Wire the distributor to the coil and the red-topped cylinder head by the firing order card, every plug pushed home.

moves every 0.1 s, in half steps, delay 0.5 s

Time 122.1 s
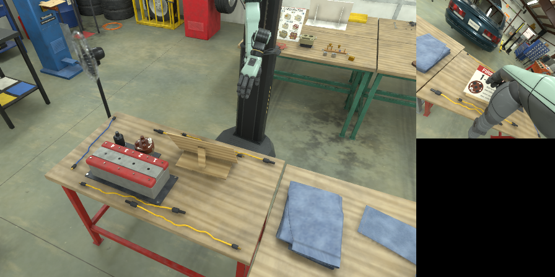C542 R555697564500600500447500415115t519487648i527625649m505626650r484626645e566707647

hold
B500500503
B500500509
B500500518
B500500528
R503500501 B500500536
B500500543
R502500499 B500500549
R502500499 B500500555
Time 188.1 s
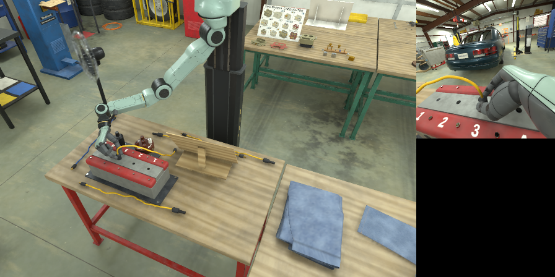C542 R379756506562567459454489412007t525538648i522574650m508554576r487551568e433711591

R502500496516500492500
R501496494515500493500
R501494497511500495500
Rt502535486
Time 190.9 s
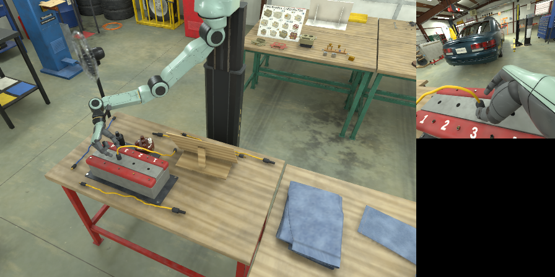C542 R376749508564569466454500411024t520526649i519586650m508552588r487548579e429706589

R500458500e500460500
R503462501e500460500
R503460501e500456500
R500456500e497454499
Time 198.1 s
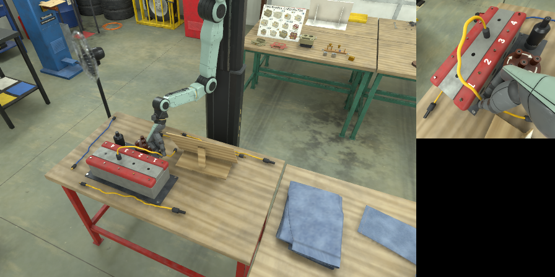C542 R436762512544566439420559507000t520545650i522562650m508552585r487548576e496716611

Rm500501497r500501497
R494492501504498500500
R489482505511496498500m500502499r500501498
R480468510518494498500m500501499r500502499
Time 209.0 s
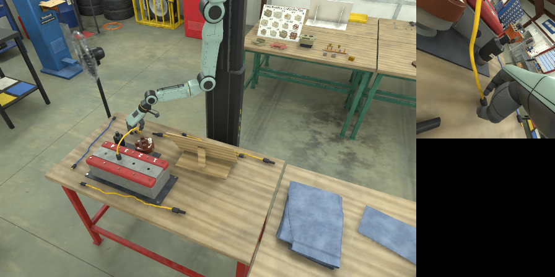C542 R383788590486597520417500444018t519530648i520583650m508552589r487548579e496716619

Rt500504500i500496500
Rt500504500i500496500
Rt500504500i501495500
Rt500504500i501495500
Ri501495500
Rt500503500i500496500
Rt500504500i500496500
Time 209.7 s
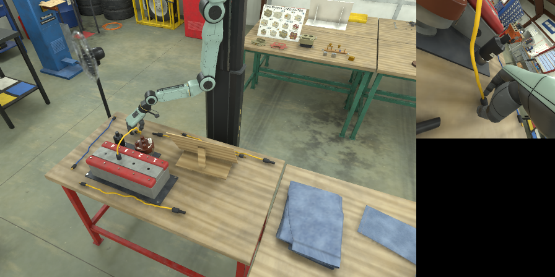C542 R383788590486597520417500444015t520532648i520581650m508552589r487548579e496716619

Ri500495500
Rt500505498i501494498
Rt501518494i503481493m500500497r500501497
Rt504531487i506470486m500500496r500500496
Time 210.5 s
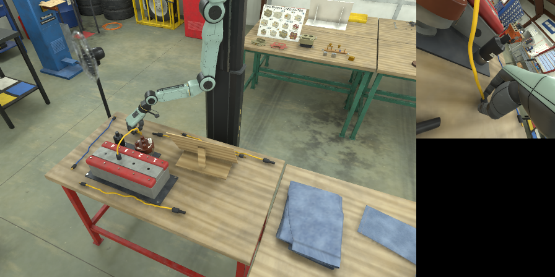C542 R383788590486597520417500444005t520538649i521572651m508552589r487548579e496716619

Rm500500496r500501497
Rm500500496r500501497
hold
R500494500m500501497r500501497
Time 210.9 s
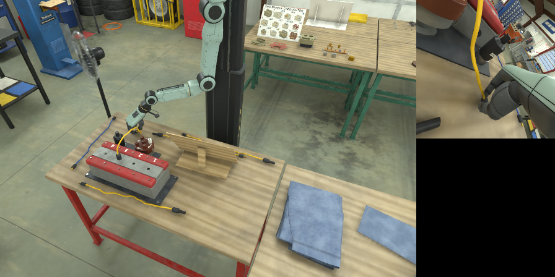C542 R383788590486597520417500444002t519541648i522571650m508552585r487548575e496716619

R500482500498504501500
R501464497494508501500
R502446496492512503500t507533486m500501499r500502499
R505426492488518503500
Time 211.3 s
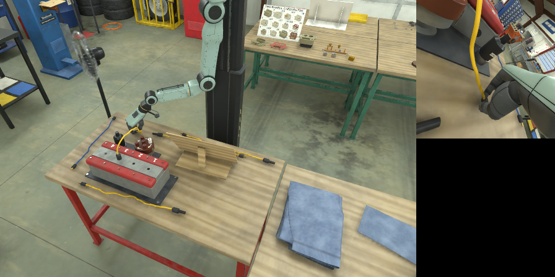C542 R383788590486597520417500444002t518541648i521571650m508552579r487549571e496716619

R507408484483524503500
R512400474481528503500
R516398466479528504500
R522400456476530503500
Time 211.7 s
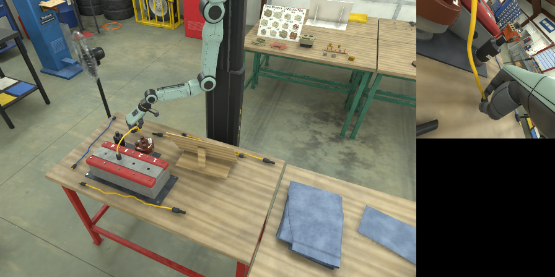C542 R383784589486597519415498447002t518541648i521571650m508553577r487550568e497716619

R527406445473530503500
R531416436472530504500
R535426428469530503500
R538436422468530501500
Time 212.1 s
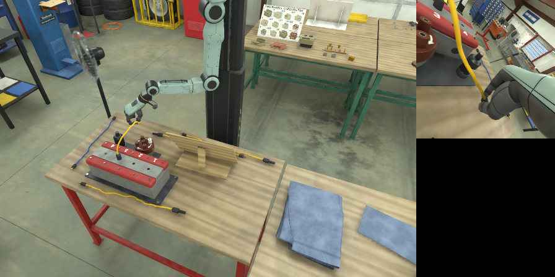C542 R385765585486599509408490463003t519540648i521570650m508554576r487552568e501717620

R539450419469530500500
R539464419469528500500
R540476421468528501500
R538490424468528501500
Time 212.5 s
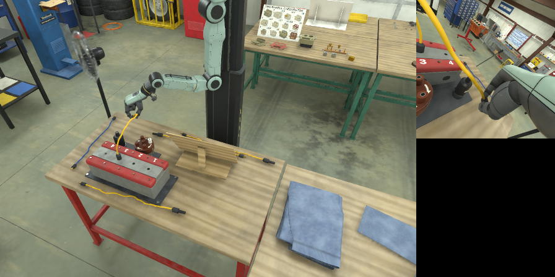C542 R390744573482598493402482488003t519540648i521570650m508554576r487552568e504717621

R538502429469526500500
R535514435469526500500
R530528443469528500500
R527538452472528501500
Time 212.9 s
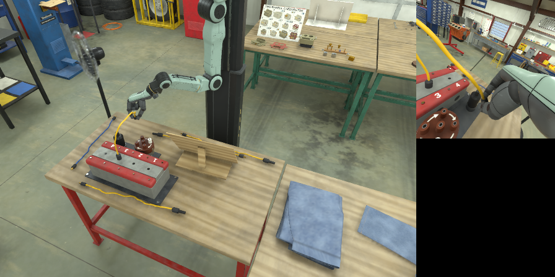C542 R399732555477594474403480516003t519540648i521570650m508554576r487552568e504717620

R523546462472526501500
R516548473475524502500
R511546484481520500500
R506538491486516500500
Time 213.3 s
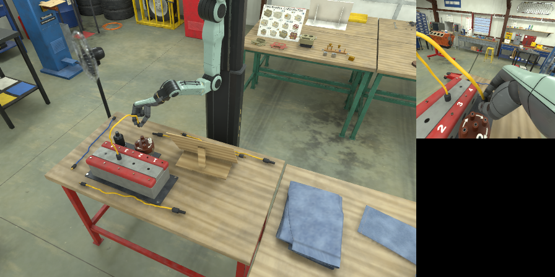C542 R406732539468585459410485540003t519540648i521570650m508554576r487552568e503717618

R503528498490510499500
R501518502494506499500t507534486i506468485
R501508502
hold
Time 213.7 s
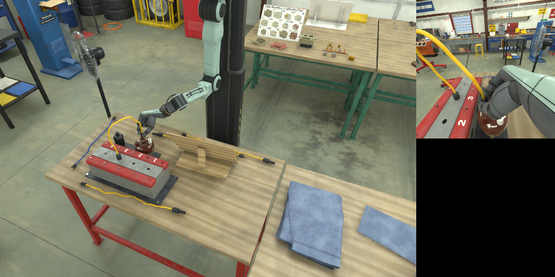C542 R411741529457575450420494560003t519540648i521570650m508554576r487552568e503717617

hold
hold
hold
hold
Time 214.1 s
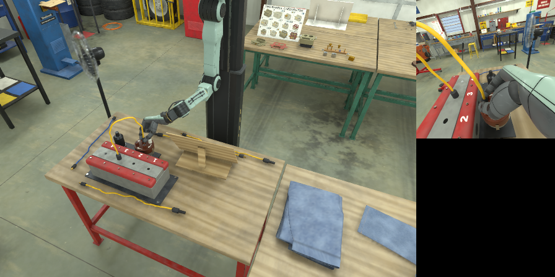C542 R412748528452571448426500567003t519540648i521570650m508554576r487552568e503717616

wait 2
Rt508533486
R499502498499500498500
R496506498501500494500
R496510498500500493500
R497506499
hold
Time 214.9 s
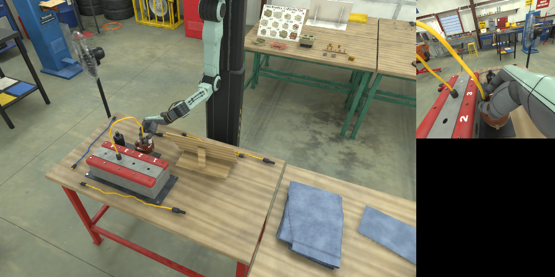C542 R412748528452571448426500567003t519541648i522571650m508554576r487552568e503717616

R500500500502500499500
hold
hold
hold
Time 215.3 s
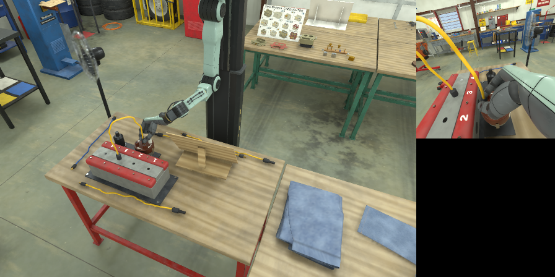C542 R411749528455573448426502567003t521541648i522571650m508554576r487552568e502717615

R501500502
R501500506
R500502504
R501504502
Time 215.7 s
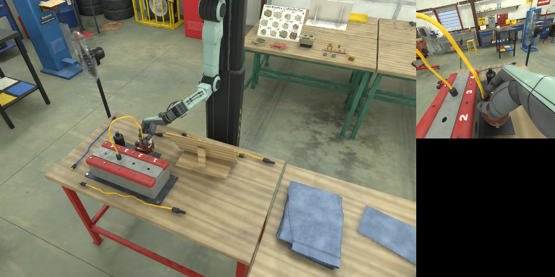C542 R411749528455573448426502567003t521541648i522571650m508554576r487552568e502717615

R500506500
R500508500
R500508500
R500508500
hold
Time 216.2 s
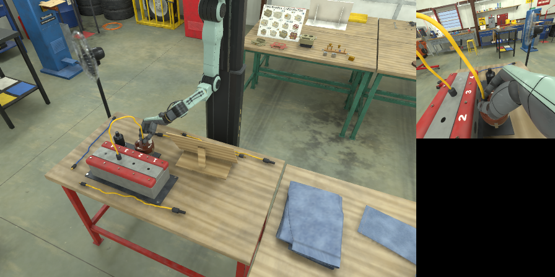C542 R411749529455573448426503567003t521541648i522571650m508554576r487552568e502717615

hold
hold
hold
hold
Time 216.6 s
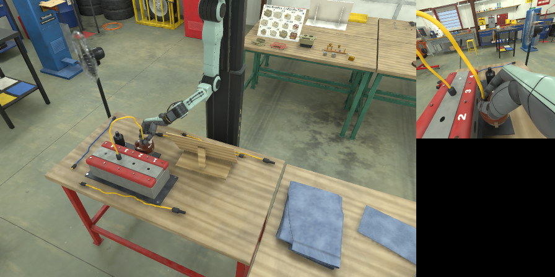C542 R411751529455573448426503568003t522541648i522571650m508554576r487552568e502717615

R501504497504500500500
R501508494510500501500
R501512494511500503500t504533485
R501516497507500503500
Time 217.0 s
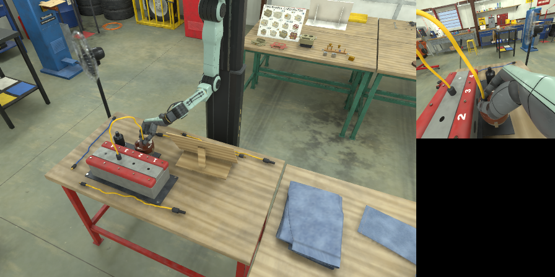C542 R411751529455573448426502568003t522541648i522571650m508554576r487552568e502717615

R501514497505500504500
R502518499508500505500
R502520499508500505500
R502524499505500504500
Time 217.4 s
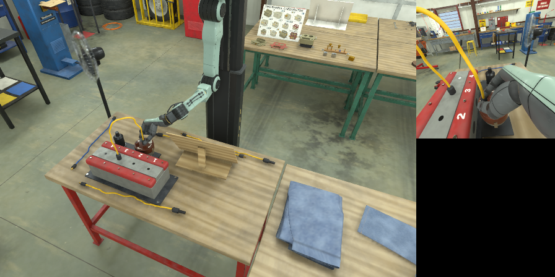C542 R411752528455575452426499568003t522541648i522571650m508554576r487552568e502716614

R500528500t502532487i505467484
R500526500503500498500
R500524500t500532486
hold
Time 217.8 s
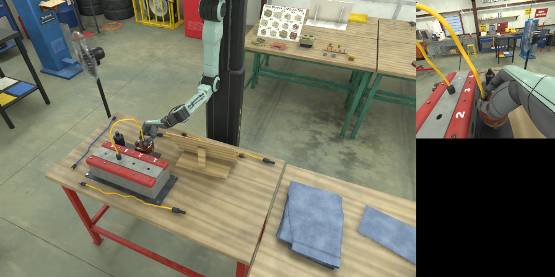C542 R411753528451575455426493567002t523541648i523571650m508554576r487552568e501716613

hold
R498512501499500494500
R498500501496500490500
R497496502495500489500
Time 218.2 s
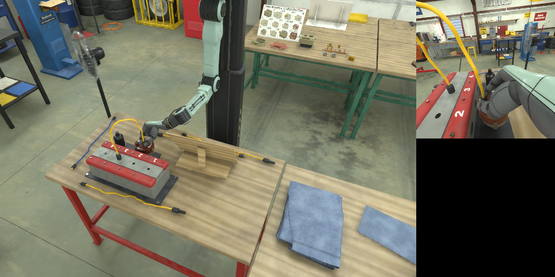C542 R412754528450574456427490567002t524542648i523571650m508554576r487552568e501716613

R498496501495500492500
R500496500495500496500
hold
R499496503t504533486
hold
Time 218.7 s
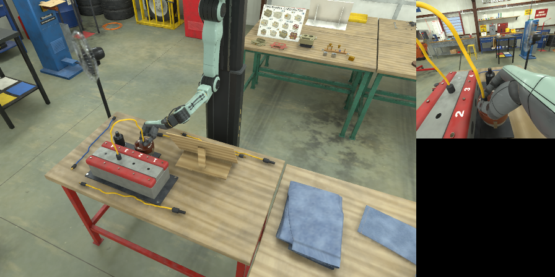C542 R412754528452575454426494567002t522541648i522571650m508554576r487552568e501717613

hold
R499500503t504525490i504474489
R499502503t501509497i501491497
Rt499500500i499500500
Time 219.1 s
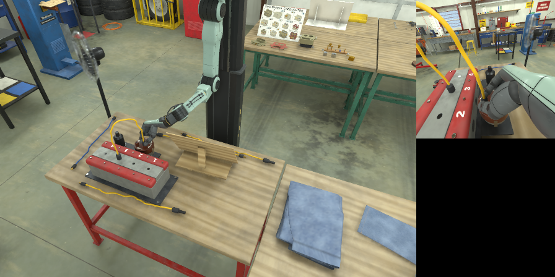C542 R411754528455575452426499568002t520541648i522571650m508554576r487552568e501717613

R501500502t499500500i499501500
R503494505t499500500i500501500
R507486507i500501500
R512474511t500499499i500502499
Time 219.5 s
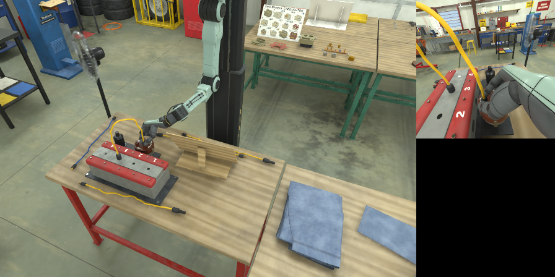C542 R411754528455575452426499567003t521541648i523571650m508554576r487552568e501716614

R516464514502500499500t500494499i499507499m500499503r500498503
R525452517504496495500t500490500i498510500m500499504r500499506
R535440514507490489500t500490501i498510501m500498509r500499506
R544424491508482483500m500499509r500499507
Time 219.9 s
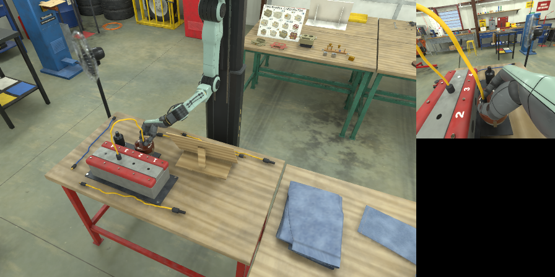C542 R412753529455575452426499567007t520538648i522573650m508554576r487552568e502716614

R550416464512474481500m499500507r500499506
R554426435514464484500r500498505
R555448414514456489500m500500503
R552480399516450492500
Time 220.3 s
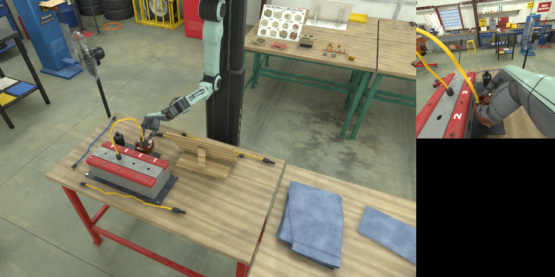C542 R417744532458578453425500566017t520531648i521582650m508553579r487550572e503717617

R545506391516446495500m500500502
R539524388515444498500
R535532386513444499500
R530538387513446499500
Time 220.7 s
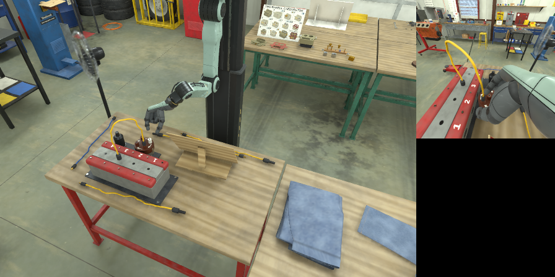C542 R429728523479586453412504548023t520527649i520586650m508552587r487549579e501716611

R526542387513446501500
R526544387511444503500
R525544390511444503500
R522542396511444503500
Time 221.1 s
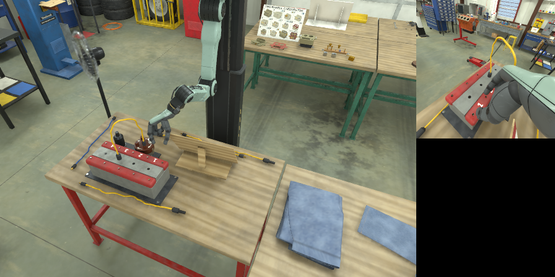C542 R439730499499592460401503510023t520527649i520586650m508552589r487548580e497714598

R520540405509446504500
R518538416509448504500
R517536426508450502500
R515532437507452503500
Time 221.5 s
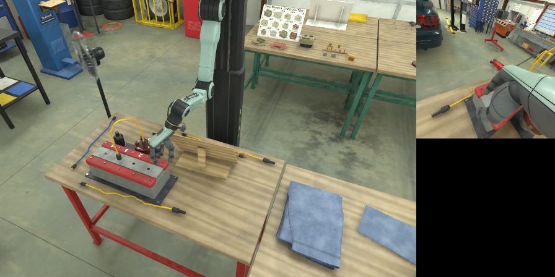C542 R446740475512596474405504469023t520527649i520586650m508552590r487548580e493709584

R511528450505454504500
R509526459505456504500
R509524469508460505500
R506520480505466504500
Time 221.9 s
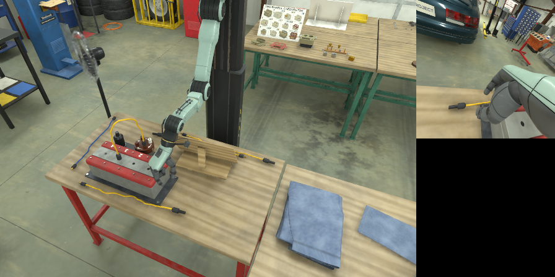C542 R450749456518598490425507434023t520527649i520586650m508552590r487548580e488700568

R505516490504474502500
R502510496503482501500
R502502499500490500500
hold
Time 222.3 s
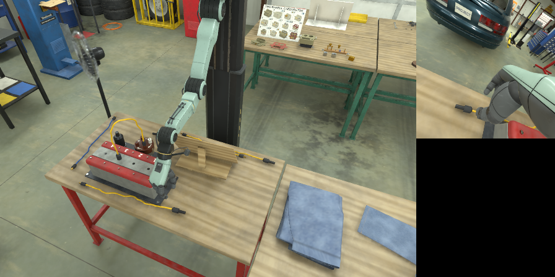C542 R453755446517599502452510413023t520527649i520586650m508552590r487548580e482689555

hold
hold
hold
hold
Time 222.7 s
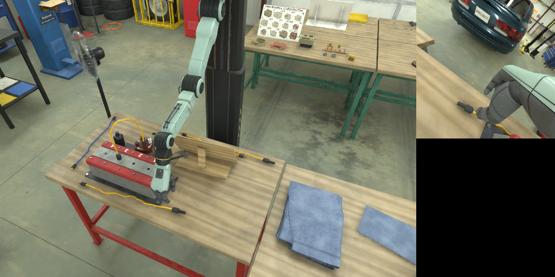C542 R454758444514599509468513406023t520527649i520586650m508552590r487548580e479681548

R497502499
hold
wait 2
R500504500
R500518500e500518500
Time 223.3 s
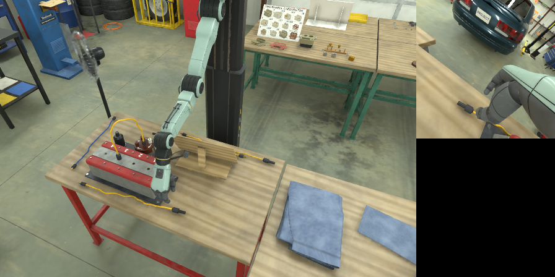C542 R454758444514599508469513406023t520527649i520586650m508552590r487548580e479682548

R500534500e501538502
R500548500e500544500
R499552498e500538496
R499546498e501540497
R500540500e501544502
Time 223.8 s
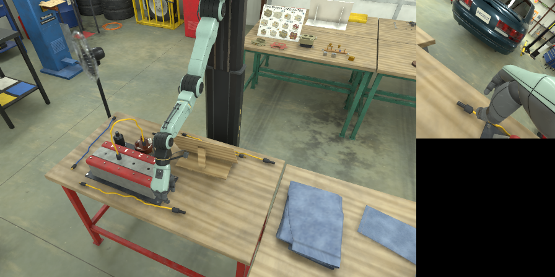C542 R453759444514599508469513406023t520527649i520586650m508552590r487548580e479681548

R501538502e502546503
R501530502e503546505
hold
hold
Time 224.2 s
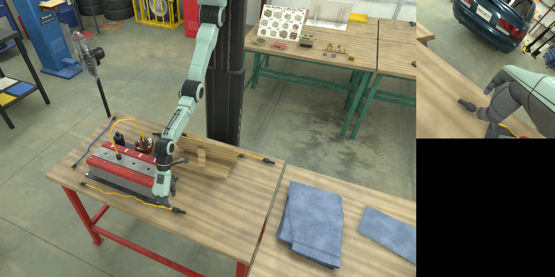C542 R453769444514599509469513406023t520527649i520586650m508552590r487548580e479689548

hold
hold
hold
R504518502
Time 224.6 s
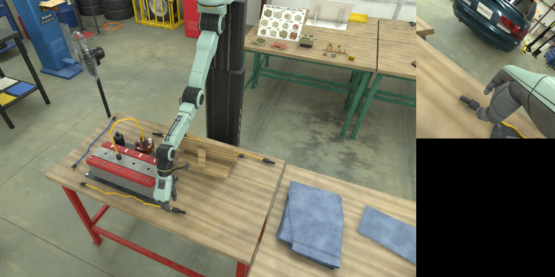C542 R453777444514599508469513406023t520527649i520586650m508552590r487548580e479699548

R505536504
R506540506
R505536504501502502500
R505532504
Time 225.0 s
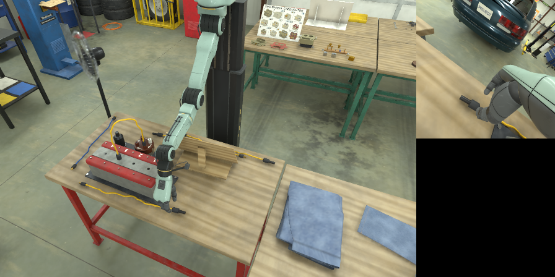C542 R453777444514599508469512406023t520527649i520586650m508552590r487548580e479700548

R504524502
R503518501
R500512500
R500508500
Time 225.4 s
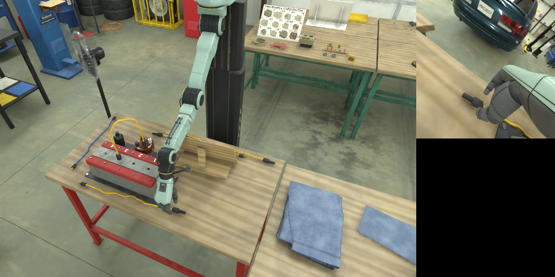C542 R454783444514599509469513406023t520527649i520586650m508552590r487548580e479699547

R501508502
Ri499502500
hold
Ri499503500
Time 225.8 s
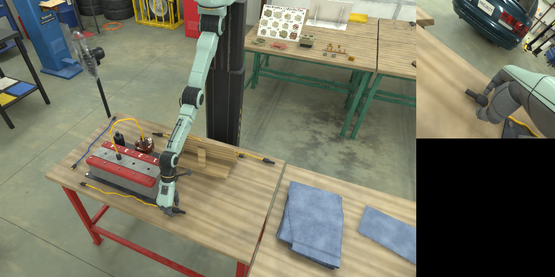C542 R455789445514599509468513406023t520527649i520585650m508552590r487548580e478696545

hold
Ri499504500
R502504503
R502502503i499504501
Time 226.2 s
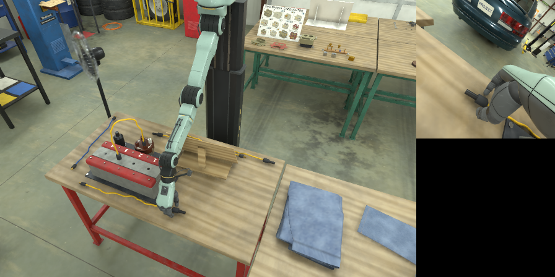C542 R455789445513599508468512406022t520527649i520584650m508552590r487548580e478694544

Ri499504501
hold
hold
Rt500503500i500498500
Rt500505500i501496500
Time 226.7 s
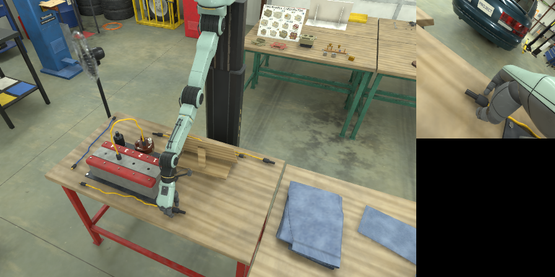C542 R455789445513599508468512406023t520527649i520585649m508552590r487548580e478695544

hold
Rt499504500i500496500
Rt500504500i500496500
Ri500496500
Rt500504500i500495500
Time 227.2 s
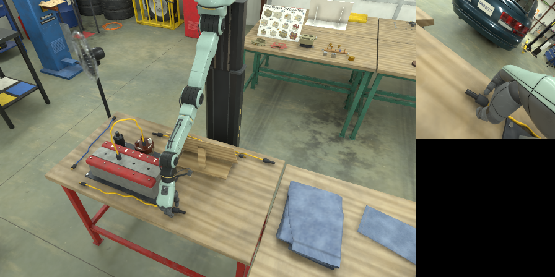C542 R455789445513599509468513406021t520528649i520585650m508552590r487548580e478695544

Rt500504500i501495500
Rt500504500i501495500
Rt500498500i501495500
Rt501512497i502488497m500500498r500500499
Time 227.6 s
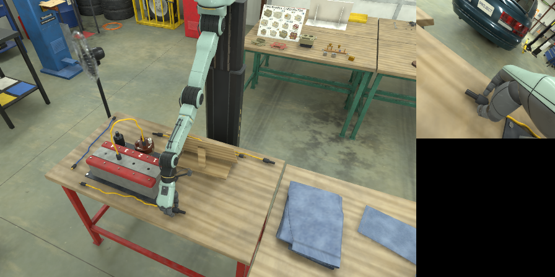C542 R455789445513599509468513406014t520533649i520581650m508552590r487548580e478695544

Rt503526491i504476491m500500496r500500497
Rt504537485i506468485r500500496
Rm500500496
Rt504536485i506468485m500500496r500500497
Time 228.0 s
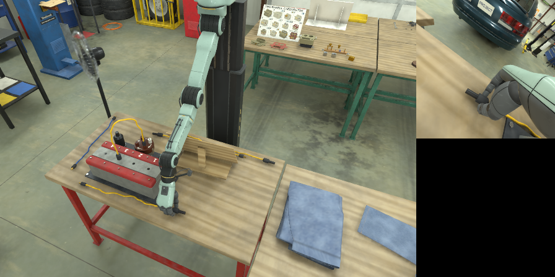C542 R455789445514599509468513406010t520536649i521577650m508552590r487548580e478695544

Rm500500496r500500497
Rm500500496r500500497
Rm500500496r500501497
Rt505535485i506467485m500500496r500501497
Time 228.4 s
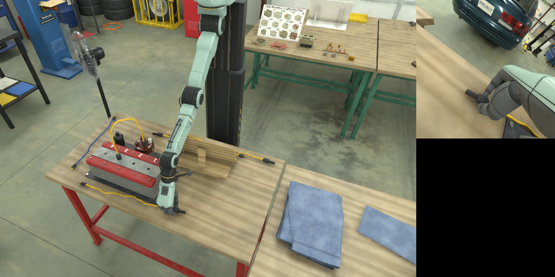C542 R455789445514599509468513406007t519537648i521574650m508552586r487548576e478695544

hold
Rm500501497r500501497
R498494501
R497484499501500497500
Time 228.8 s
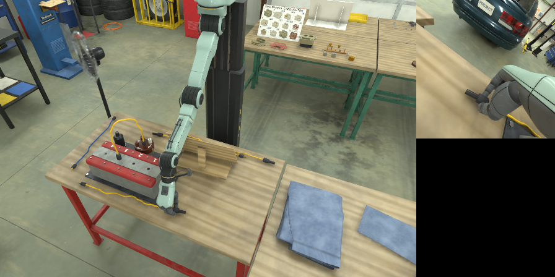C542 R455789445514599509468513406007t519538648i522574650m508553581r487548573e478695544

R498466501501500494500r500502499
R497444502501502490500
R497428507501502487500
R496416509500500486500
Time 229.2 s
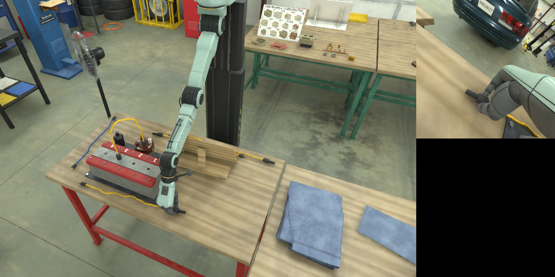C542 R455789445514599509468513406007t519538648i521574650m508553577r487550569e478695544

R496410509498500485500
R497398511495502484500
R497386514495502484500
R497380514494502483500
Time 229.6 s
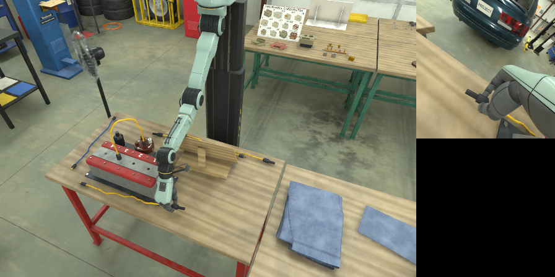C542 R455780445519598509468515407007t519538648i521574650m508554576r487552568e478699548

R497378514492502484500
R495378515490502485500
R495378515490502485500
R493378516490504485500
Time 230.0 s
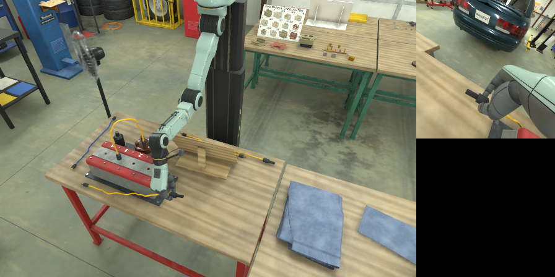C542 R455758448529596505468515406007t519538648i521574650m508554576r487552568e477704553

R496378517490504485500
R496378517489502486500
R496378517489502486500
R496376517489502486500
